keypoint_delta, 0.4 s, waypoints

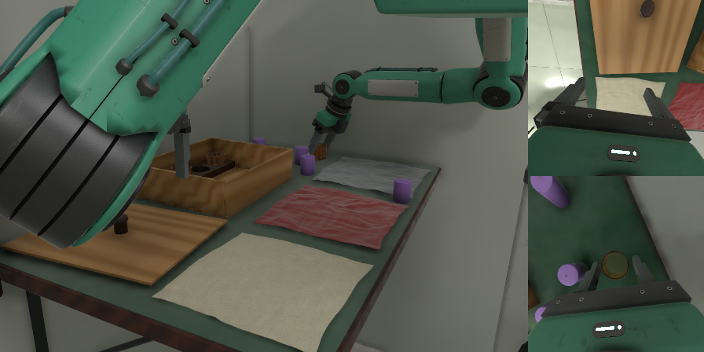R 165 335 1317, -31 90 29, 69 0 73, 61. L -163 219 653, 0 100 0, 56 0 83, 110. Base. Camera 371, 0 31 95, 100 -1 0

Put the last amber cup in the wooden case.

R500500500504500503496500495 L500500500500500500500500500 B500500500
